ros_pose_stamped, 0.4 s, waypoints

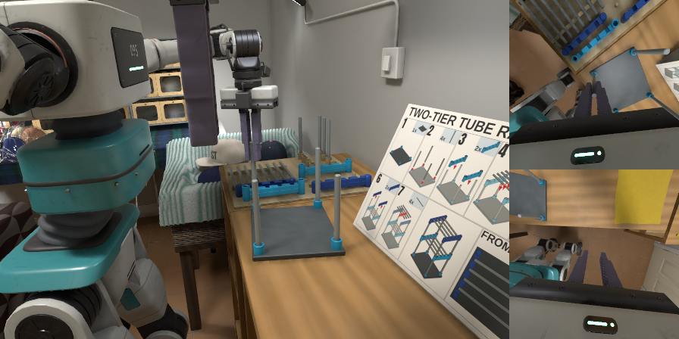R 300 -365 337, 0 0 -100, 1 -100 0, 30. L 363 127 163, 0 0 -100, 92 -40 0, 11. Base. Camera 333 -706 406, 4 95 -32, 100 -6 -6
right_pose: {position: {x: 0.3001, y: -0.3647, z: 0.3375}, orientation: {x: 1.000, y: 0.003, z: 0.000, w: 0.001}}
right_gripper: {position: 0.0297}
left_pose: {position: {x: 0.3631, y: 0.1267, z: 0.1632}, orientation: {x: -0.837, y: -0.548, z: -0.001, w: 0.000}}
left_gripper: {position: 0.0107}
base: {forward: 0.0000, left: 0.0000, turn_left: 0.000}

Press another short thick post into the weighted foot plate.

right_pose: {position: {x: 0.3001, y: -0.3649, z: 0.3379}, orientation: {x: 1.000, y: 0.003, z: 0.001, w: 0.001}}
left_pose: {position: {x: 0.3638, y: 0.1270, z: 0.1606}, orientation: {x: -0.837, y: -0.547, z: 0.000, w: -0.001}}
left_gripper: {position: 0.0000}
